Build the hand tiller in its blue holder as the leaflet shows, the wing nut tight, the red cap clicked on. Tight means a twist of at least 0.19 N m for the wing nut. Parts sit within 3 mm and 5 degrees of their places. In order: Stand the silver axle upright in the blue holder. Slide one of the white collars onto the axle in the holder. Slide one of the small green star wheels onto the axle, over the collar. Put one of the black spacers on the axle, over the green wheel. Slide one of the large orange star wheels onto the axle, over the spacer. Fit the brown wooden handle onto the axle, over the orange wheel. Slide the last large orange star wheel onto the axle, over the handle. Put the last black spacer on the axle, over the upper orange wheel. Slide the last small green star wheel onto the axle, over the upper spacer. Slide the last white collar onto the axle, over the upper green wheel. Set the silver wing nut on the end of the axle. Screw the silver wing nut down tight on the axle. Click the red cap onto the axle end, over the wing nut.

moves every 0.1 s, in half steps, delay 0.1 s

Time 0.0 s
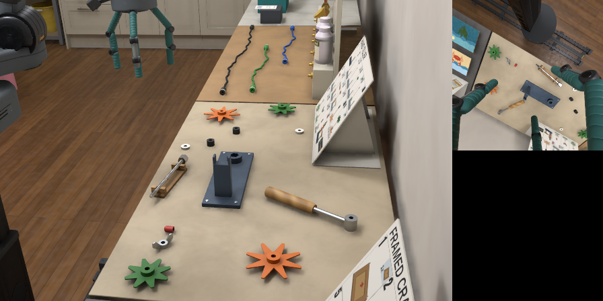C527 R446603559504599489411509545128e388510568

hold
B501500497
B504500491
B509500482
B514500472
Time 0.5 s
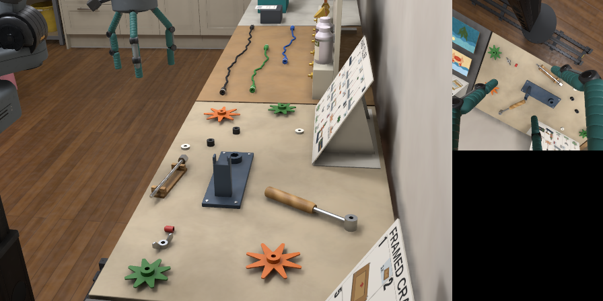C527 R447603558504599489412509547128e388510568

B518501462
B522501454
B526502446
B529504439
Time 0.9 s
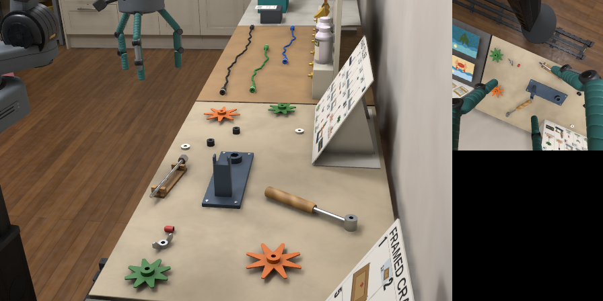C527 R451603554503599489418509557128e393510571

B533505433
B536507428
B538510424
B539513421
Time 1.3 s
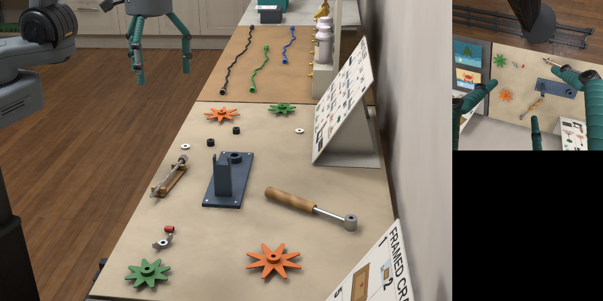C527 R455603547500599489432509573128e402510574

B539516419
B539518418
B538520419
B535522420
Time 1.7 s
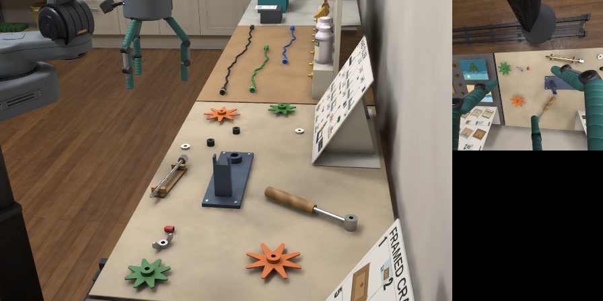C527 R453603539497599489451509587128e409510578

B533523422
B530524426
B526524430
B522523436
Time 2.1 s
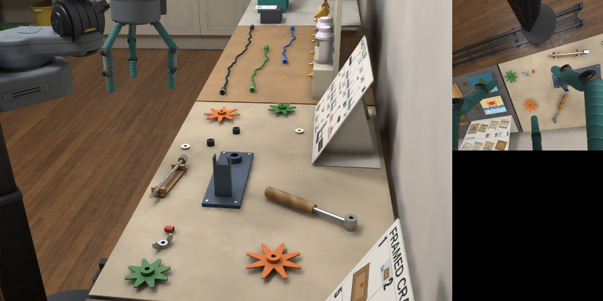C527 R447603533495599490472509596128e413510581

B518521443
B515518450
B512515458
B509513466
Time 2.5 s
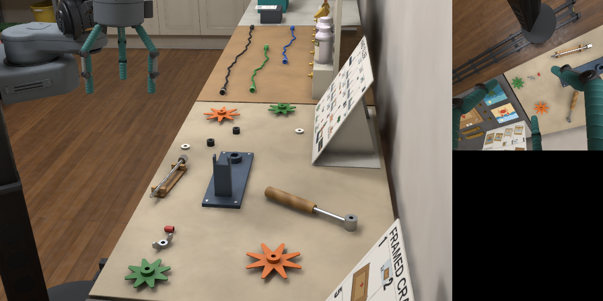C527 R438603530493599490489509599128e413510583

B506510476
B503506485
hold
hold
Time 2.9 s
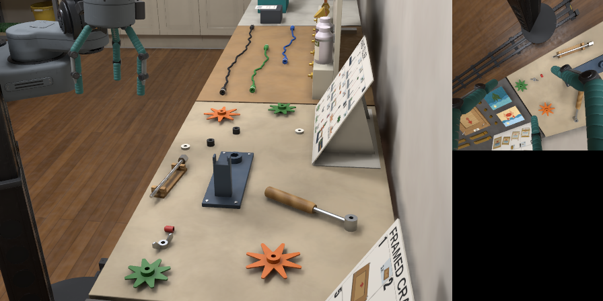C527 R434603529493599491495509599128e413510584

hold
hold
hold
hold
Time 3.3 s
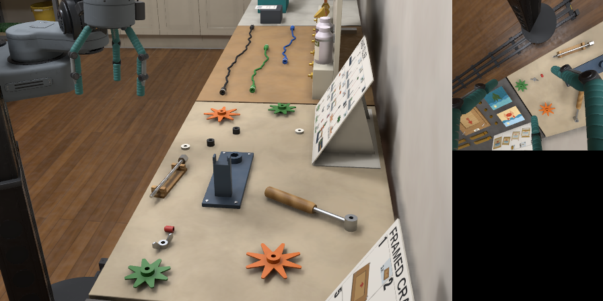C527 R434603529493599491495509599128e413510584

hold
R500502500
R500512500e500512500
R500528500e500528500
R500542500e500540500
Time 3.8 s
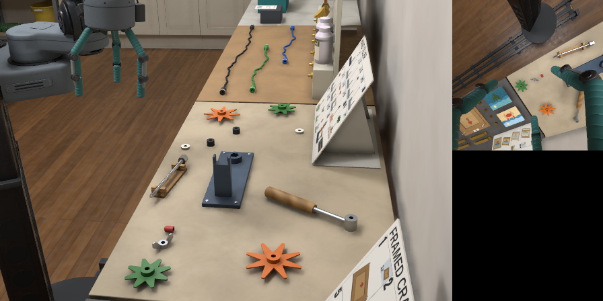C527 R434605529493599491495509599128e413511584

R500548500e501544498
R500548500e501544498
R500542500e500542500
R500528500e498538504
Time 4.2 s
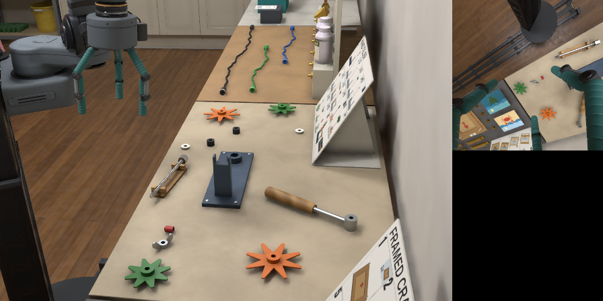C527 R434616529493599491495509599128e413520583

hold
hold
hold
hold
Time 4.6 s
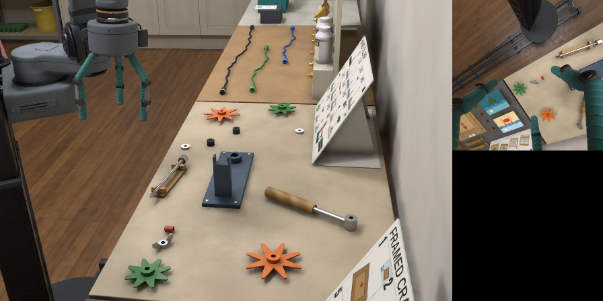C527 R434618529493599491495509599128e413525584

hold
R502512513505502498460
R505526528511504497460
R511546547518508496460
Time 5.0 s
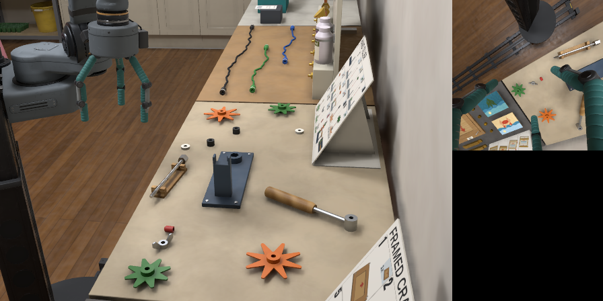C527 R435620531493600493496506600125e413525583

R516562563525512495460
R518572576531514494460
R519576578532514492460
R518576580533514490460
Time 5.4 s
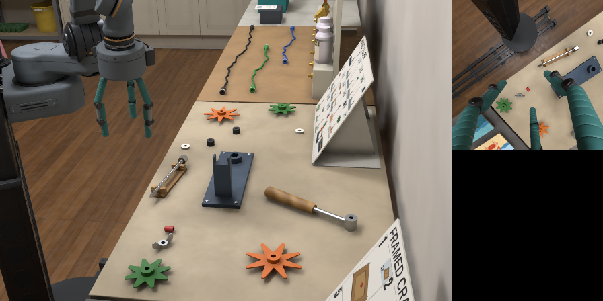C527 R438633545497599513504487599092e416526578

R518576580533514490460
R520574581533514490460
R520574581533514490460
R518574580533514490466
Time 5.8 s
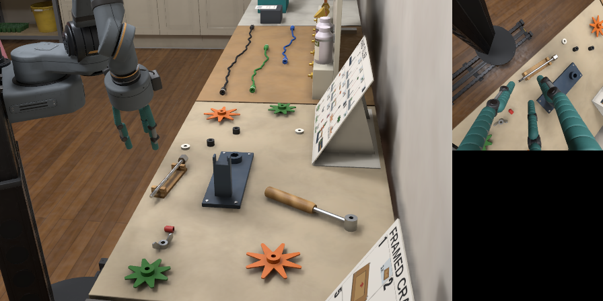C527 R442650562505593537513463592055e422532566

R519574578532514492500
R521574579530514491500
R521574579531514489500
R519570574530514491500
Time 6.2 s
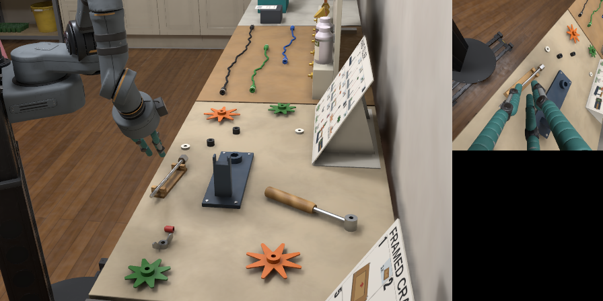C527 R446667579514581557519441579026e429546550

R517564566527514492500
R514550551520510493500
R509532534512506495500
R505516516505504498500
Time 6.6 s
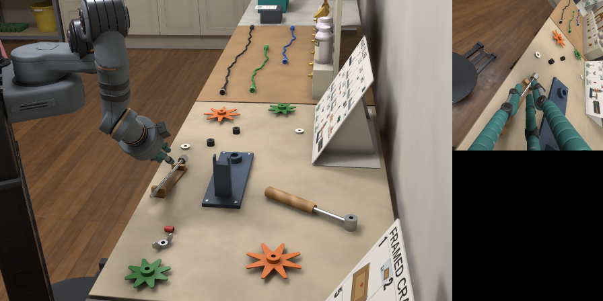C527 R449679592523568570522427564026e432569538

R503506504501502498500
hold
hold
hold
hold
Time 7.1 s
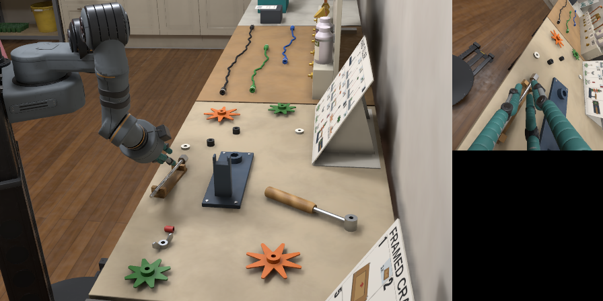C527 R450680594525567570522426563026e432572537

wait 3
R504506502
R510512503
R518522505
R520530504
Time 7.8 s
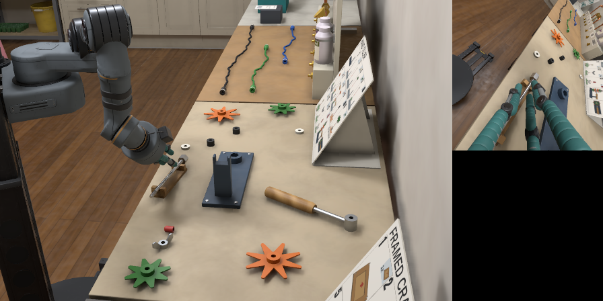C527 R451682594525567570522426563026e433574538

R516532504
R508528502
R502520501
R500512500
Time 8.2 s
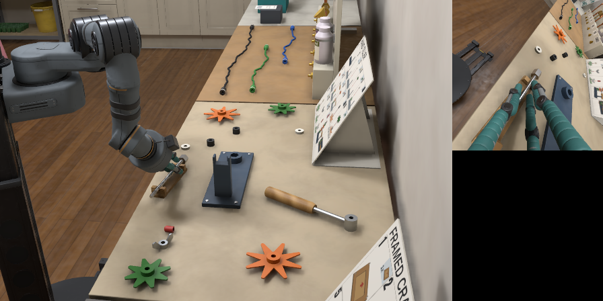C527 R454689595524567571522425563026e437580538

hold
hold
R501502498499498502500
R501502498499498502481
hold
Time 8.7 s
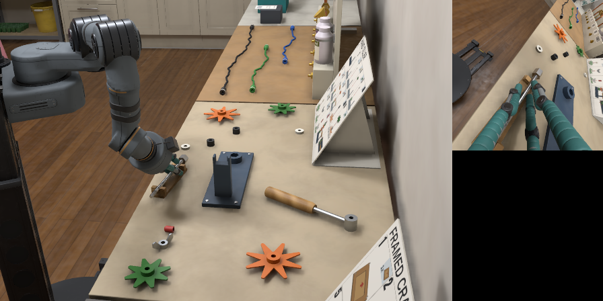C527 R454689595524567571522425563026e437581538

hold
hold
hold
hold
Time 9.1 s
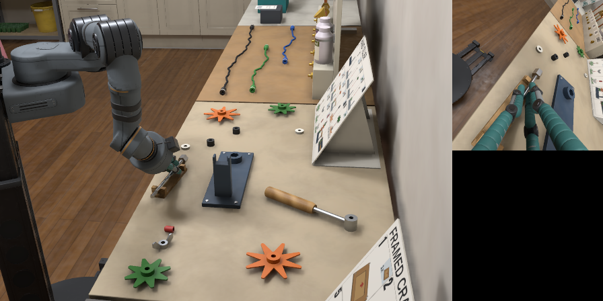C527 R454689595524567571522425563013e438581538

hold
hold
hold
hold
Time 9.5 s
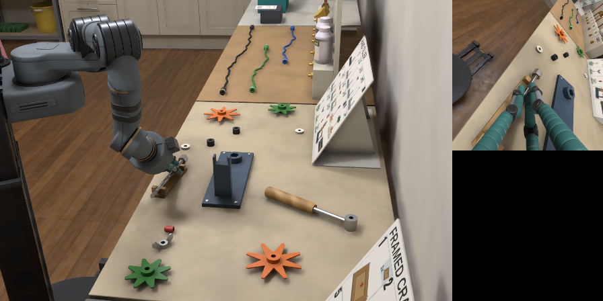C527 R454689595524566571522425563013e438582538

R501492498
R501480498
R505464503495500502500
R512456507488500505500
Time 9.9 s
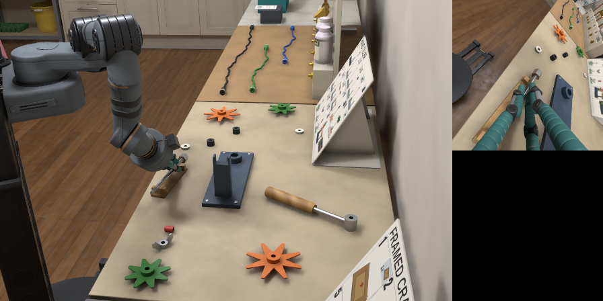C527 R454687595524568570522426564012e437579539

R522460510479500509500
R532466513472498510500
R537470515469498511500
R539472516468498512500
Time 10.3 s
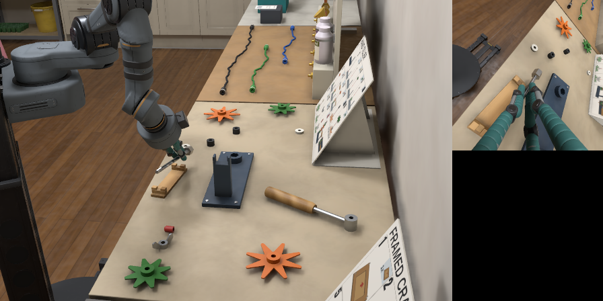C527 R460678597519580557526440576012e442562554

R538474514466498513500
R539474512465500515500
R539472512466500513500
R537472511466498513500
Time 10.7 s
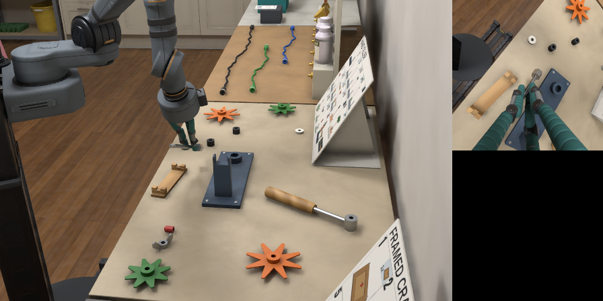C527 R468672600510594534531465588012e449547580

R534474509469498511500
R532478508475500509500
R531478510476502510500
R533478511472502510500
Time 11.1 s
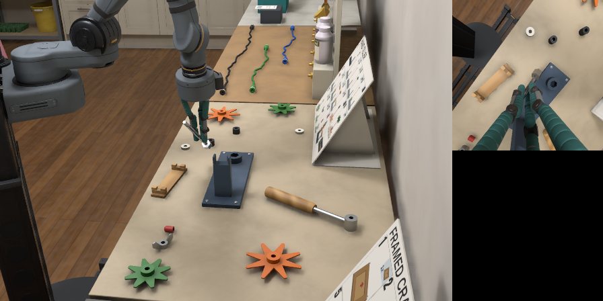C527 R475667602502599513531487594012e452540597

R537480511467500511500
R541486513466500513500
R544492510463500514500
R547500510462500511500
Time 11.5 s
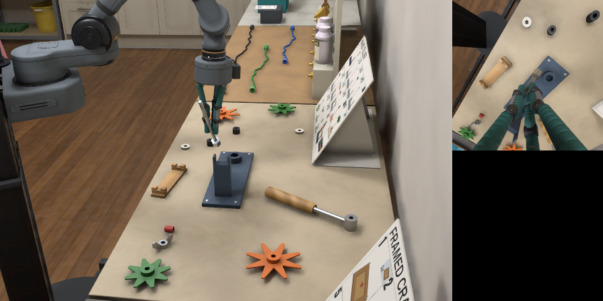C527 R483663605493599491531511594012e454541611

R548506512462500511500
R545508513464500512500
R542508511467498511500
R532506508476498507500
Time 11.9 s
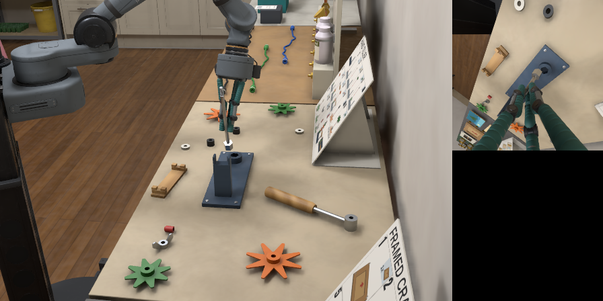C527 R494664608484592465529539588012e464552626

R520504506484500505500
R507500504
hold
hold
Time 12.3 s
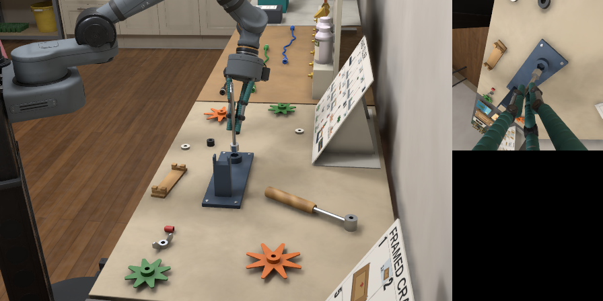C527 R497665609481587455527548583012e469561632

hold
R500500500
hold
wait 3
R498512504506494497500
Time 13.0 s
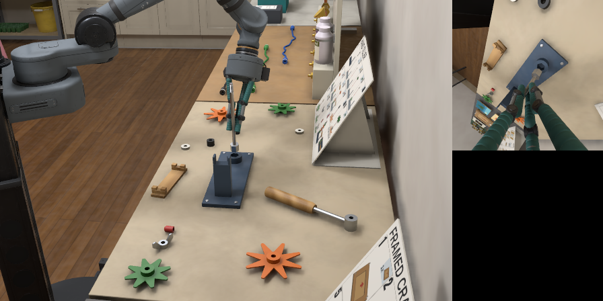C527 R497665609481588456527548583012e469561632

R494524506512488495500
R495522504509490496500
R499514502
R500506500
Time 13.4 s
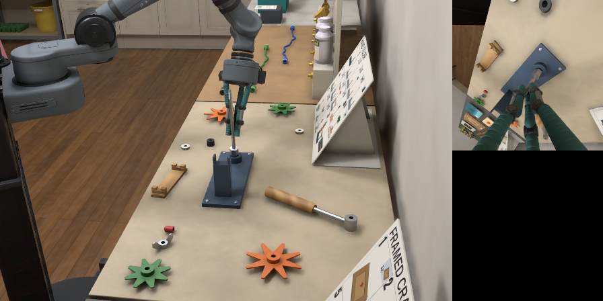C527 R497669610486590460523542588012e468559631

R499502497
R500500500495500502500
R501500507486500501500
R502502513478500504500
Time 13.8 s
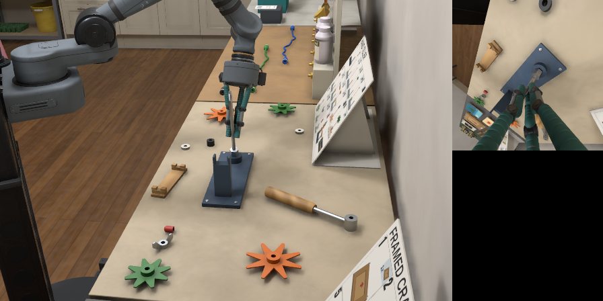C527 R497670610485589458523545586012e468560632

R503502515475500505500
R503502515476500503500
R502502513481498501500
R501502507488498501500
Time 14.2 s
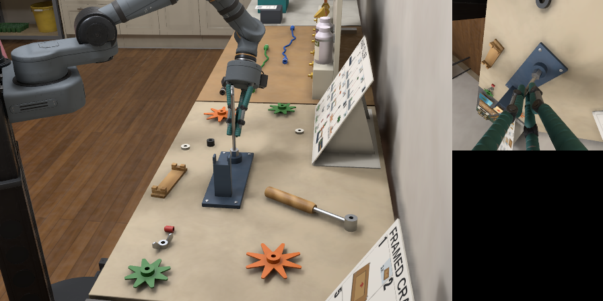C527 R497671613483580443522560577012e470569641

hold
hold
hold
hold
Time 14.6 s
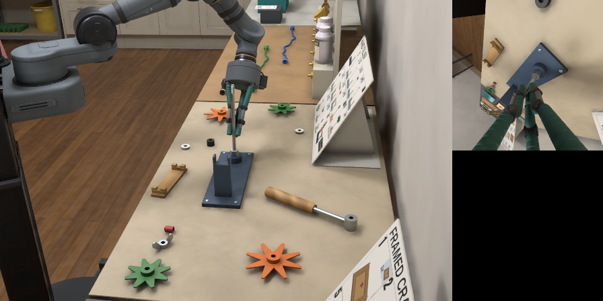C527 R497671614483579441521562576012e470572644

hold
R502502501
R501506503497500501500
R501508503
R501510503
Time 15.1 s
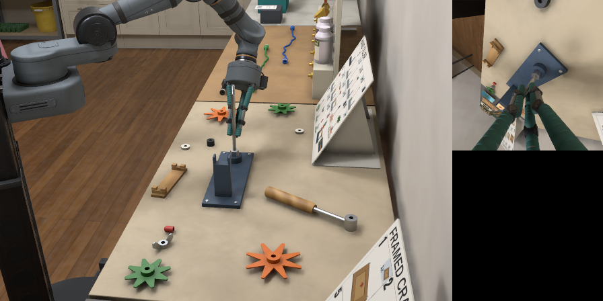C527 R497672614482578440521562575012e471573644

R500510500
R500512500
R500510500
R500506500
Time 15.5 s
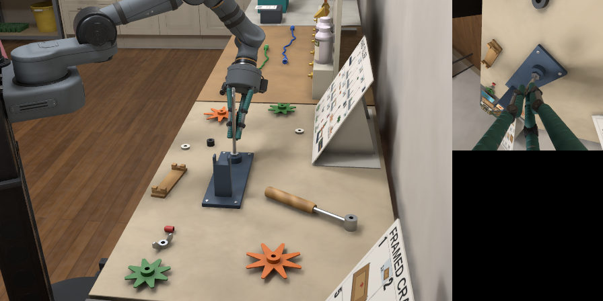C527 R497674614483578440521563575012e471575644

R500500500
hold
hold
hold
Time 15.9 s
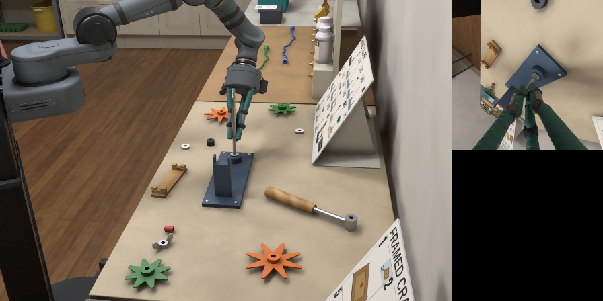C527 R497674614483578440521563575012e471575645

hold
hold
R500500500500500500524
hold
hold
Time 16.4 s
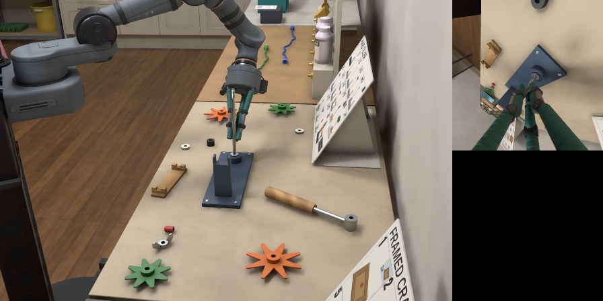C527 R497674614483578440521563575017e471575645

hold
hold
hold
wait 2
R503496511
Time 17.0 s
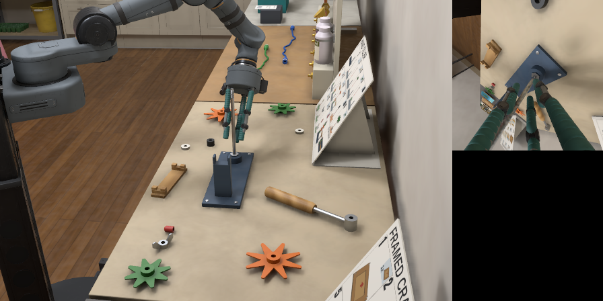C527 R497674614483578440521563575037e471575645

R507494524
R513490539503500499500
R517490548508502498507
R519494544515504492500
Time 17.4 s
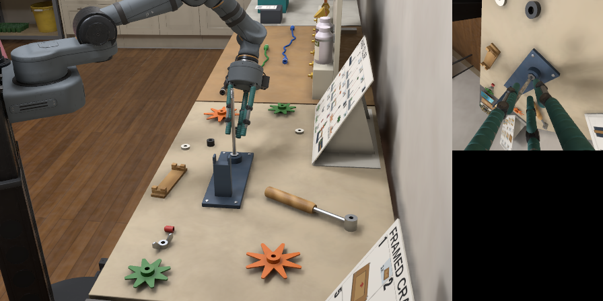C527 R499673620483579441522561576037e471576647

R522500535522508489500
R522504526529510488500
R523508521533510486500
R523508521535510485500
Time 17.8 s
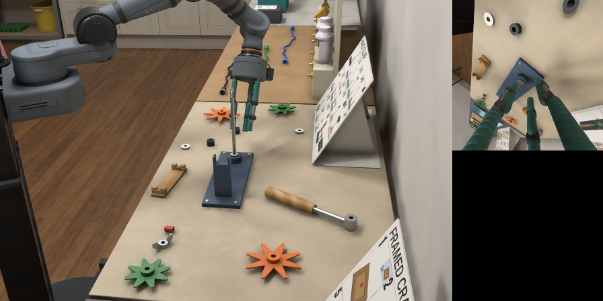C527 R504673628486589456530546584044e470572645

R523506521535510485500
R524506522535510485500
R525508525534512484500
R535510532530516487500
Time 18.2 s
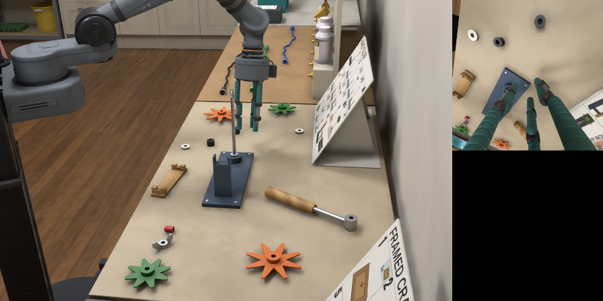C527 R509674632494598481540520589044e469565637

R546512541526520489500
R558516549522524489500
R563518552520528488500
R559516550520528484500
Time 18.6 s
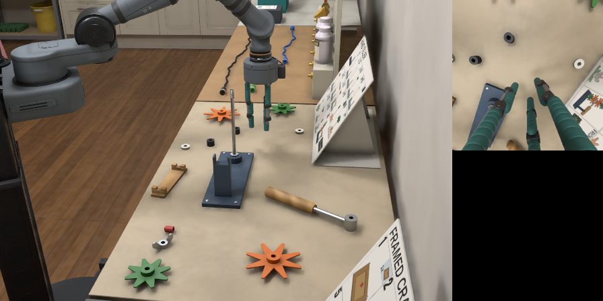C527 R519677642501600498555501584044e472567633

R555514546520524479500
R548512542520520475500
R544510537520518475500
R534508530522514476500
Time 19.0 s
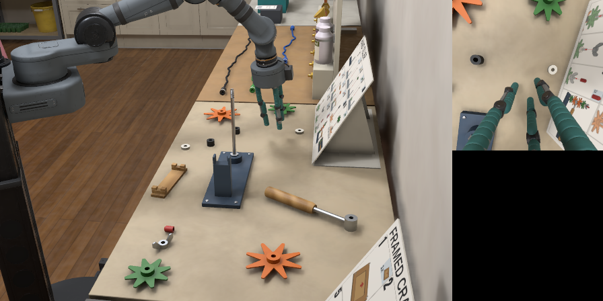C527 R530680651516598512567480572044e473571633

R526504523522510476500
R521502516519508478500
R516502513516508483500
R515504510515506485500e496506498
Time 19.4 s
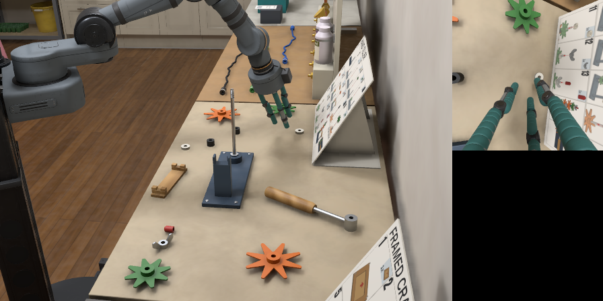C527 R536681656533591524567460562044e473569631

R513504509515504485500
R516502517517506482500
R522500519521508477500
R525502518523508474500
